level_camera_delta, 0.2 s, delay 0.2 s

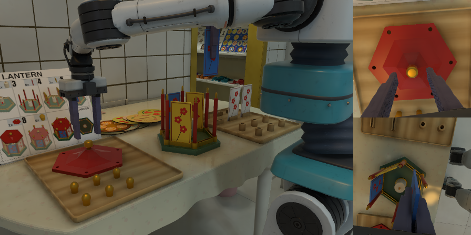R 123 65 1007, 1 100 0, 66 0 -75, 3. L -271 289 814, 0 100 -1, 70 0 72, 56. Base. Camera 391, 0 28 96, 100 -1 0

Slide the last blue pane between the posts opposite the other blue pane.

R481506426500500501497 L500500500500500500500 B500500500
